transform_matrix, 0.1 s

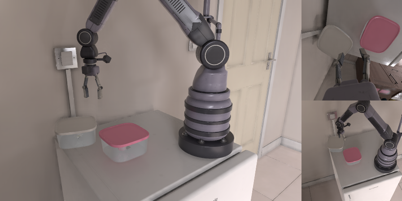R 415 42 1048, 0 -1 -100, -98 17 0, 45. Camera 98 778 1268, 13 -94 -30, -99 -14 -1
matrix: -0.174 -0.985 0.000 0.415 -0.985 0.174 -0.009 0.042 0.009 -0.002 -1.000 1.048; gripper: 0.045

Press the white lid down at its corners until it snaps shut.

matrix: -0.174 -0.985 -0.005 0.398 -0.985 0.174 -0.009 0.042 0.010 0.004 -1.000 1.063; gripper: 0.081
